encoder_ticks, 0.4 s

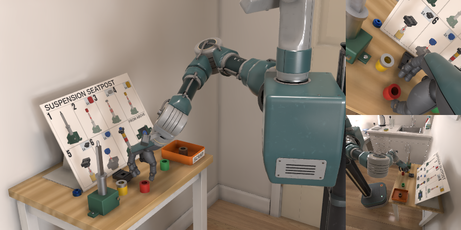R joints 98 54 -120 131 42 -81 112, 460 -176 819, 0 -1 -100, 91 -41 0, 44, tips 15 18 125, 23 76 126, 6 77 126, -10 40 66, -22 39 60. Torso joints 610. Base. Camera 136 979 1469, 18 -92 -36, -98 -18 -3
3167,2660,683,3534,2521,1128,3317,44,15,18,125,23,76,126,6,77,126,-10,40,66,-22,39,60,610,0,0,2048

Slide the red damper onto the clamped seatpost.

3139,2659,683,3522,2496,1137,3321,44,15,18,125,23,76,126,6,77,126,-10,40,66,-21,39,60,611,0,0,2048
